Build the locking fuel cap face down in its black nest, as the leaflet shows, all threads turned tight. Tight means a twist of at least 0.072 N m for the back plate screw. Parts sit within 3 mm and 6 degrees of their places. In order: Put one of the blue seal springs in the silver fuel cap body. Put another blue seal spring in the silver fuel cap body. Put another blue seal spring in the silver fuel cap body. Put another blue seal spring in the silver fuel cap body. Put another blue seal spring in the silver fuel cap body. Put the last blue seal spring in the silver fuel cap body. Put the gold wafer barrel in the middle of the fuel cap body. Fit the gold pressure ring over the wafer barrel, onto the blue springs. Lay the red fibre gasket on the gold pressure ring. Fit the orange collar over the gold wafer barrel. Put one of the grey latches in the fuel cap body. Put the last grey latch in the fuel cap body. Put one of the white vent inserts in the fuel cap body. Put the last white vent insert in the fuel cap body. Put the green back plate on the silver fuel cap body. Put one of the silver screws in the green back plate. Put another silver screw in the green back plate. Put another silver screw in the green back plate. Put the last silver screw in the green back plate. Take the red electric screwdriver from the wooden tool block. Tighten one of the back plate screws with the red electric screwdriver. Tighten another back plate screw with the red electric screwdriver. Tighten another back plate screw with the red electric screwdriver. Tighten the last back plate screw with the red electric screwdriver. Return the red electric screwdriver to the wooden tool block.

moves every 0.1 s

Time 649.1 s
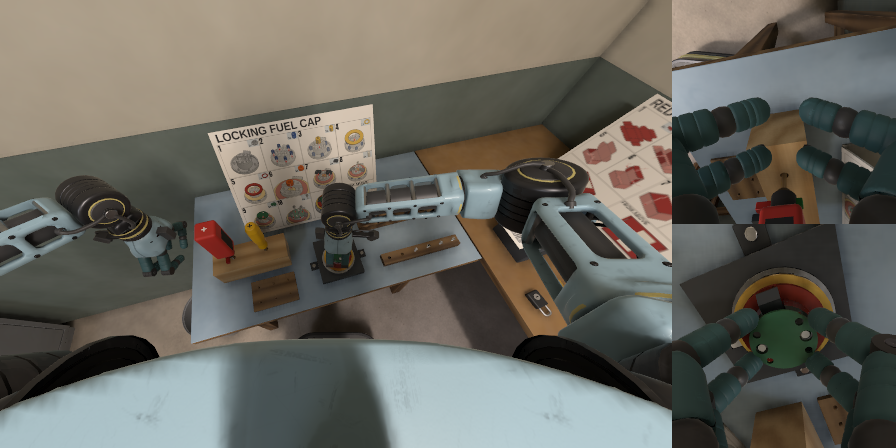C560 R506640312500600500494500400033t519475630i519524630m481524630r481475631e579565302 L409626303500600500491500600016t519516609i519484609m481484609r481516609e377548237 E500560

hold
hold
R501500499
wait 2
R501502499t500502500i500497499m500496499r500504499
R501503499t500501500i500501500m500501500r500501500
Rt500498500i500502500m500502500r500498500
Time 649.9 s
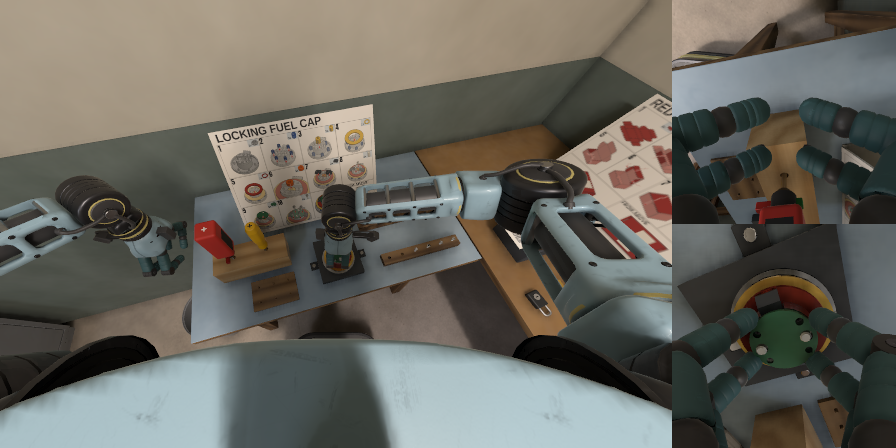C560 R506641312500600500494500400034t519475630i519525630m481525630r481475631e579566302 L409626303500600500491500600016t519516609i519484609m481484609r481516609e377548237 E500560

Rt500497500i500503500m500503500r500497500
R501493499
R501485499i500501500
R501476499i500501500m500501500r500499500
R501472499t500499500i500502500m500501500r500499500e502484504
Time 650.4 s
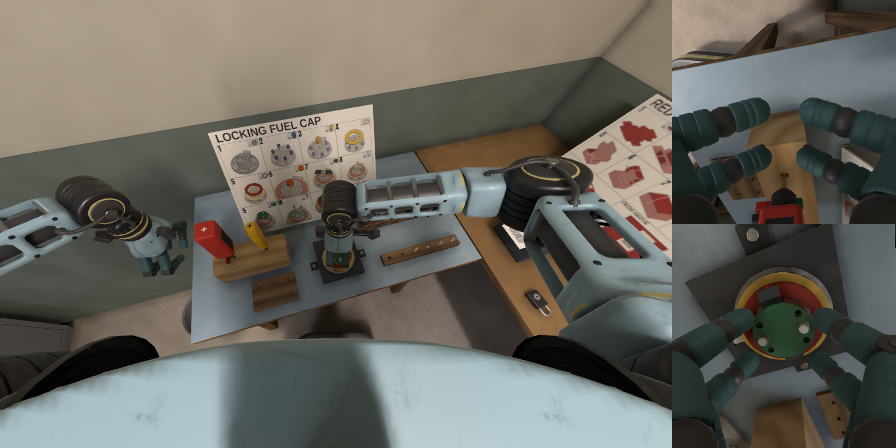C560 R506637311500600500494500400039t519472630i519527630m481528630r481472631e580564302 L409626303500600500491500600016t519516609i519484609m481484609r481516609e377548237 E500560

R500477499m500502500r500499500
hold
Rt500499501m500501501
Ri500501501
hold
Rr500499500
Rm500501500
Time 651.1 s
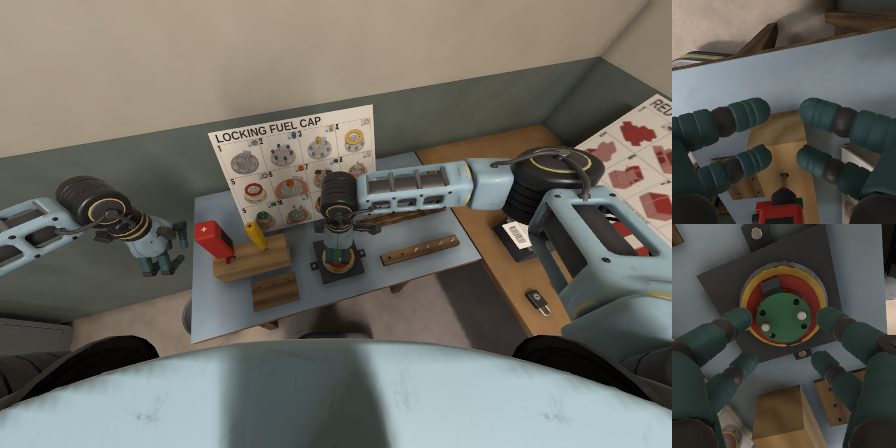C560 R506633312500600500494500400043t519471631i519530631m481529631r481471631e580561303 L409626303500600500491500600016t519516609i519484609m481484609r481516609e377548237 E500560

Rt500495501i500505501m500506501r500494502
Rt500483502i500517502m500517502r500482503
Rt500471501i500529501m500529501r500471502
Rt500470499i500528500m500528500r500470499
Rt500480498i500523498m500524498r500476498
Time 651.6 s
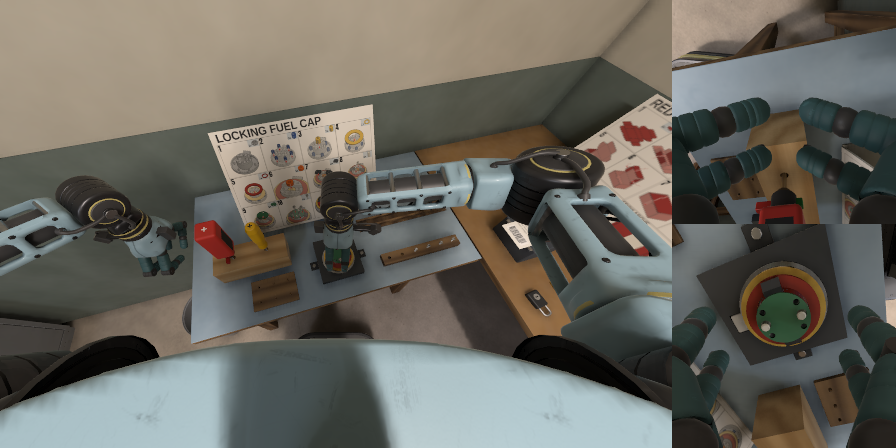C560 R506633311500600500494500400099t519441633i519556633m481556633r481444633e580561303 L409626303500600500491500600016t519516609i519484609m481484609r481516609e377548237 E500560

Rt500489498
Ri500507498m500507498r500494498
Rr500498499
R503499500t500505499i500496499m500495499r500506499
R510497501500498500500t500512500i500489500m500489500r500512500
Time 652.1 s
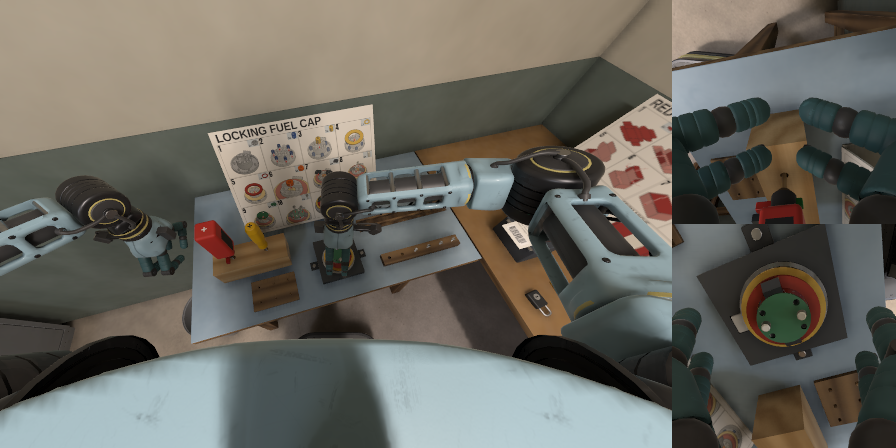C560 R506633312500600500494500400111t519437631i519563631m481563631r481437631e580561303 L409626303500600500491500600016t519516609i519484609m481484609r481516609e377548237 E500560

R519495503500496500500i500488500m500488500
R527494504500494500500t500512500i500489500m500489500r500511500
R534494505500493500500t500511500i500489500m500489500r500511500
R541494506500491500500t500511497i500489498m500489498r500511498
R547493507500490500500t500511490i500489493m500489493r500511493
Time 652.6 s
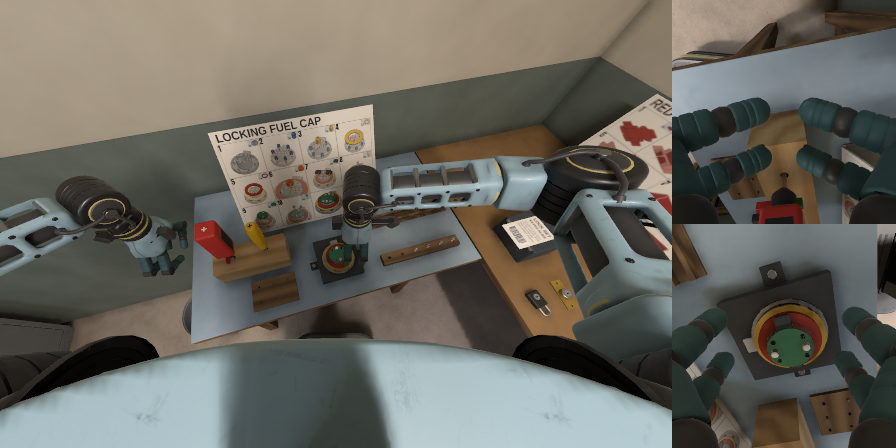C560 R517631314500600500503500400075t519456630i519546631m481546631r481454631e589559301 L409626303500600500491500600016t519516609i519484609m481484609r481516609e377548237 E500560

R549494508500490500500t500515484i500488487m500488487r500512487
R550495508500490500500t500515484i500484483m500484483r500516483
R551497508500489500500t500512487i500486485m500486485r500514485
R553498509500489499500t500509492i500489489m500489489r500511489
R553499509500489499500t500508496i500491493m500491493r500508493
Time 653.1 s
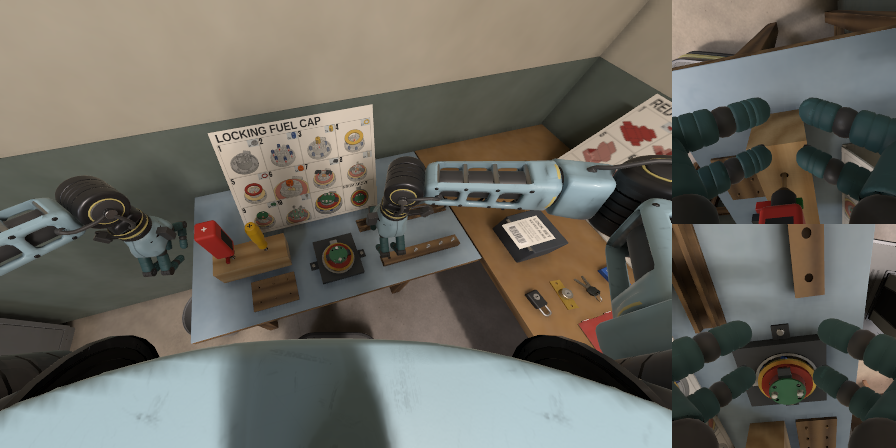C560 R537629317500600500517500401036t519475610i519527612m481527612r481473612e605555293 L409626303500600500491500600016t519516609i519484609m481484609r481516609e377548237 E500560

R551499508500490499500t500510498i500492496m500492496r500508496
R552499508500489500500i500491498m500491498r500509498
R553499508500489500500i500494499m500494499
R553500508500489500500t500504500i500494500m500494500r500506500
R551501508500490499500t500501499i500499499m500499499r500501499e522491474
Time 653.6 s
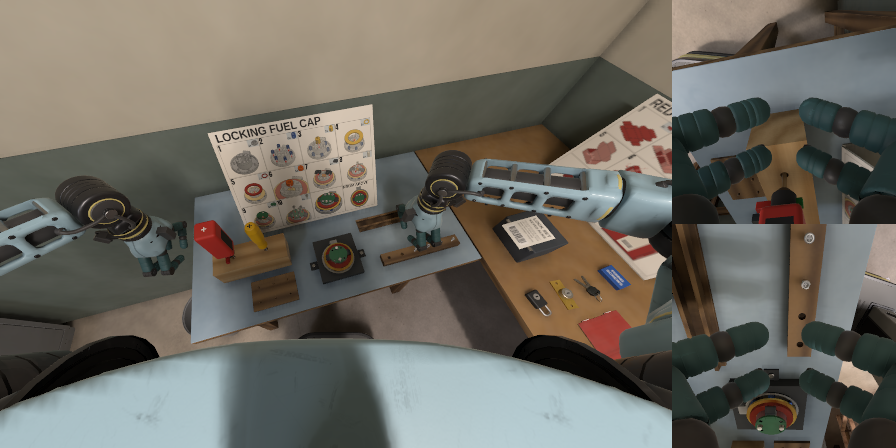C560 R556629321499600500531500405017t519484609i519517609m481517609r481483609e617553282 L409626303500600500491500600016t519516609i519484609m481484609r481516609e377548237 E500560

R551502508500489499500t500503499i500496498m500496498r500503498
R552504509500489499500t500501500i500498499m500498499r500502499
R551507508500489500500t500502499i500496498m500496498r500504498
R549510508500490500500t500499501i500501501m500501501r500499501
R548515507500490500500t500500501i500499501m500499501r500501501
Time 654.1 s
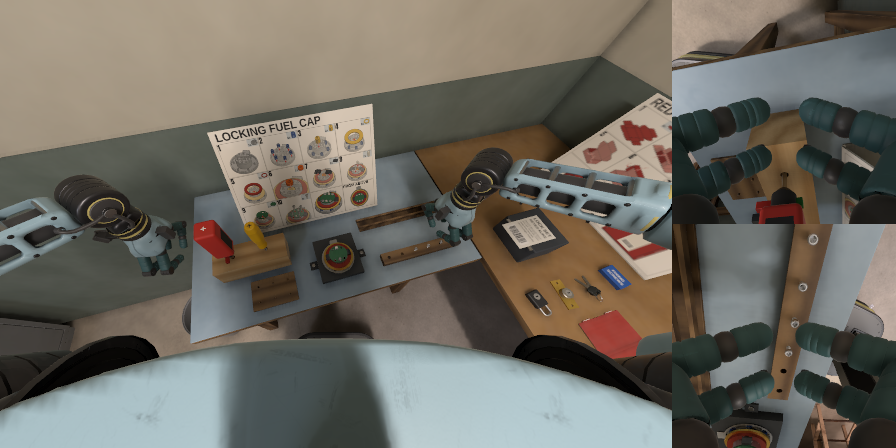C560 R575631325499600500544500410013t519486608i519515608m481515608r481485608e624550272 L409625303500600500491500600016t519516609i519484609m481484609r481516609e377548237 E500560

R547520507500489499500
R543523507500490499500
R538524506500490499500
R533523505501491499500
R528523504501492500500
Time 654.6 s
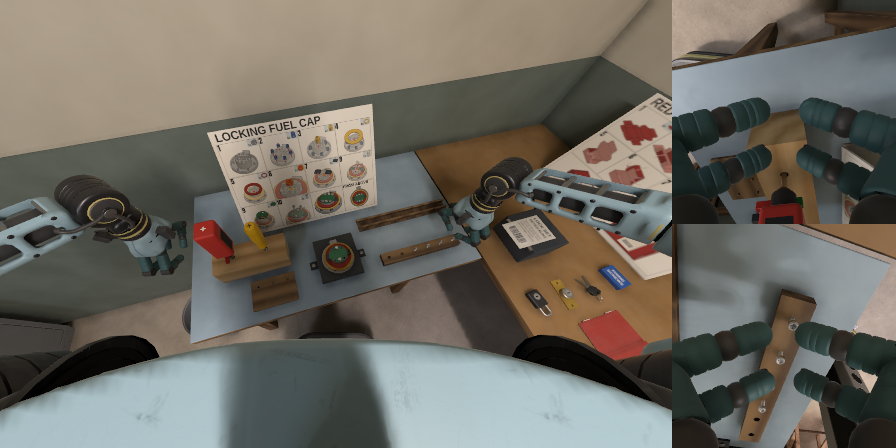C560 R590640328500600499556500417012t519486609i519514609m481514609r481486609e625552268 L409625303500600500491500600016t519516609i519484609m481484609r481516609e377548237 E500560

R520520502
R511516501
R505510500
hold
hold
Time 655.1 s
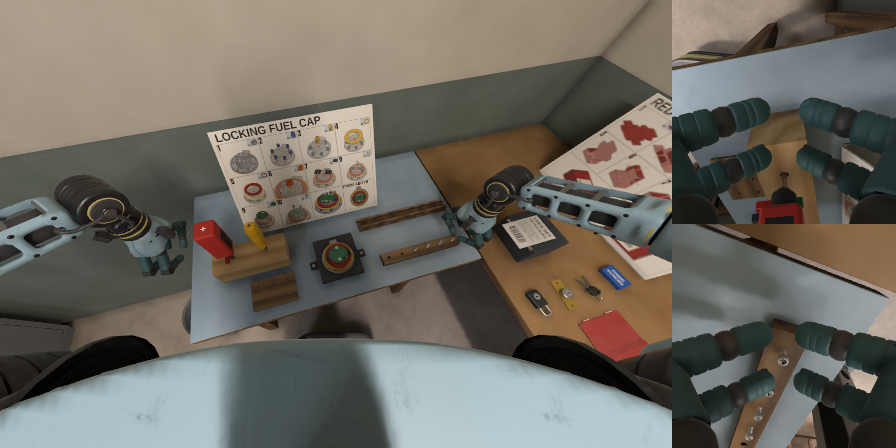C560 R594645328500600500559500419012t519486609i519514609m481514609r481486609e625553268 L409625303500600500491500600016t519516609i519484609m481484609r481516609e377548237 E500560

hold
R500500499
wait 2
R500503500
R500506500
R500509500
R500509500
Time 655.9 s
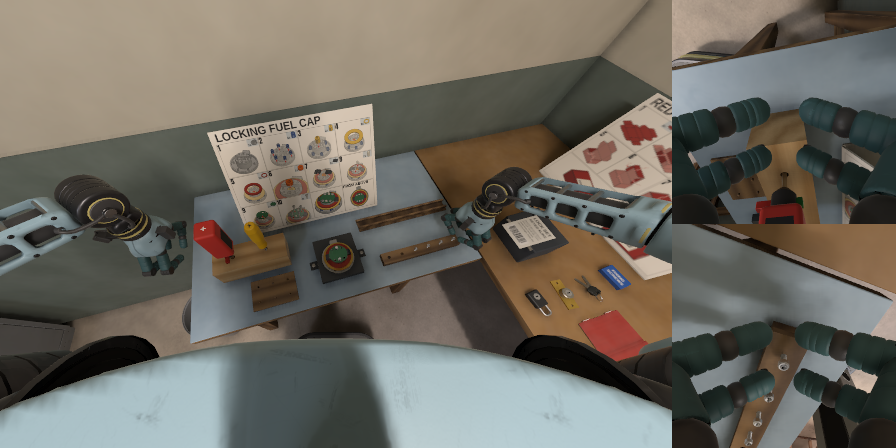C560 R594647328500600500559500419012t519486609i519514609m481514609r481486609e625554269 L409625303500600500491500600016t519516609i519484609m481484609r481516609e377548237 E500560

R500507500
R500504499
hold
hold
hold
Rt500505500i500495500m500495500r500505500
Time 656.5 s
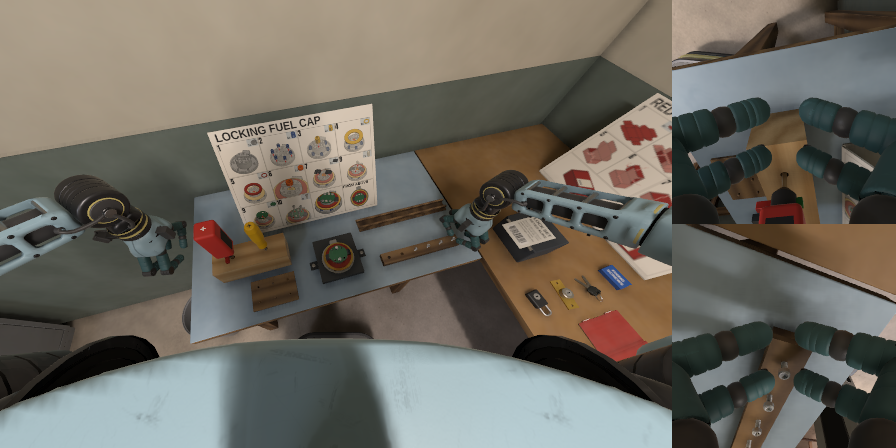C560 R594648328500600500559500419012t519486609i519514609m481514609r481486609e624555270 L409625303500600500491500600016t519516609i519484609m481484609r481516609e377548237 E500560

hold
Rt500505499i500495500m500495500r500505500
Rt500505499i500495500m500495500r500505500
Rt500505500i500495500m500495500r500505500
Ri500495500m500495500r500505500
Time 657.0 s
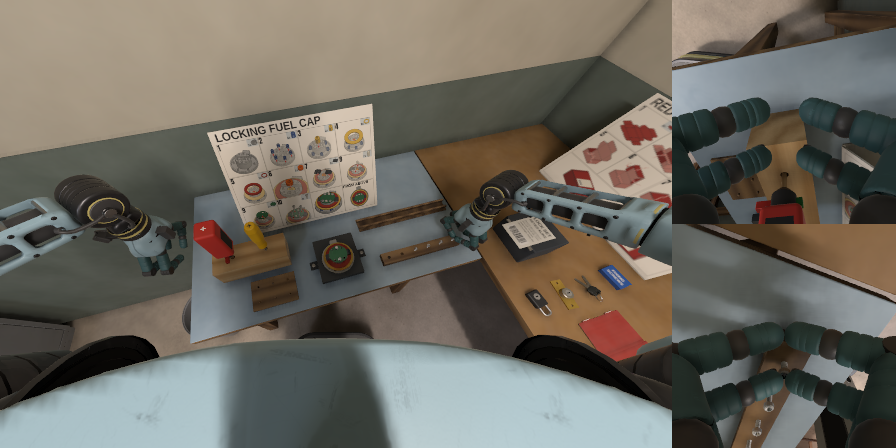C560 R594648329500600500559500419000t519493609i519508609m481508609r481492609e624555270 L409625303500600500491500600016t519516609i519484609m481484609r481516609e377548237 E500560

Rt500501500i500498499m500498499r500502499
Rt500500499i500498498m500498498r500502498
Rt500500498
hold
hold
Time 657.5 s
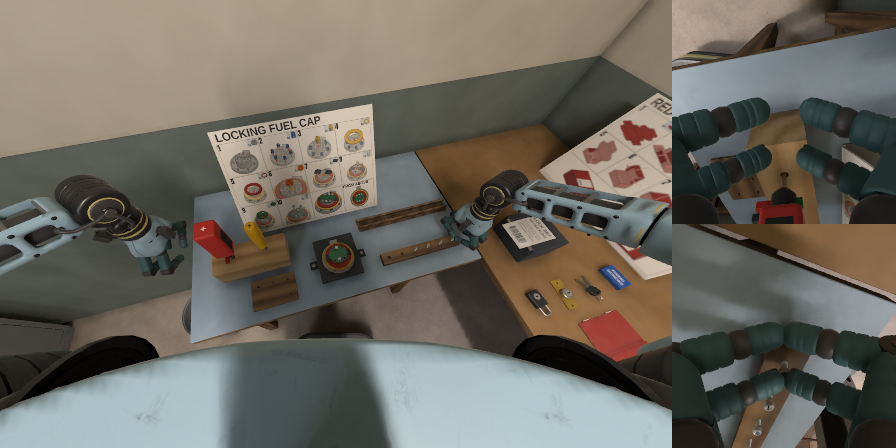C560 R594648329500600500559500419000t519493609i519506609m481508609r481492609e624555270 L409625303500600500491500600016t519516609i519484609m481484609r481516609e377548237 E500560

R500498499
R500495499
R500491499
R498488499
R488482497
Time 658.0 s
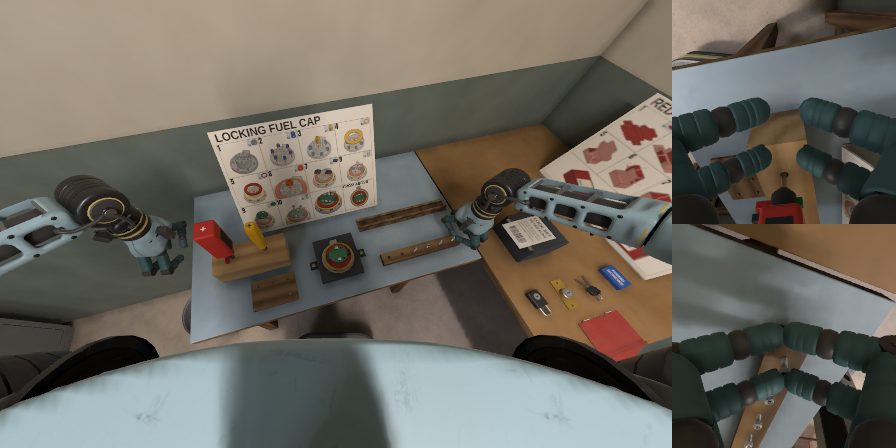C560 R594646328500600500559500419000t519493608i519506609m481508609r481492609e625554269 L409625303500600500491500600016t519516609i519484609m481484609r481516609e377548237 E500560

R475476494500502500500e500492502
R458471490500503500500e498491506
R445470487500504500500e494492513
R436474485500504500500
R431480484500504500500
